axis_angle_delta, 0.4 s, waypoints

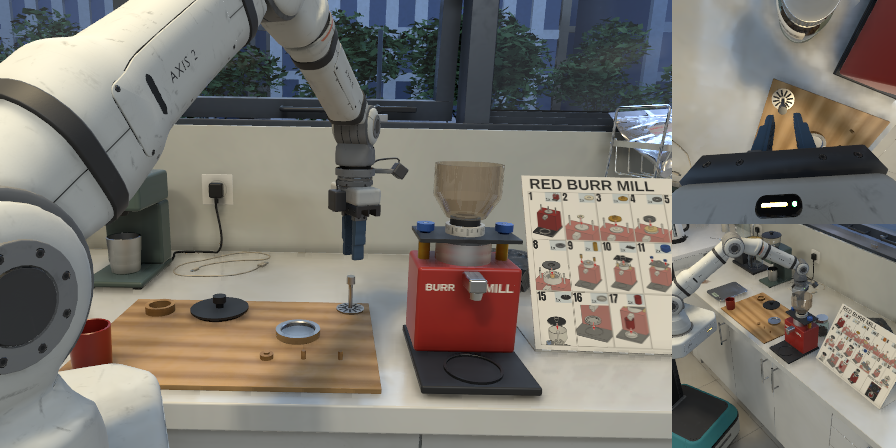R 524 470 924, 0 1 -100, 2 -100 -1, 27. Base. Camera 154 -308 1158, 39 90 -21, 92 -39 2

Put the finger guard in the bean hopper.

position: -0.2 0.3 -4.9; rotation: 0.88 -0.45 0.11 0.2
base: 0.0 0.0 0.0
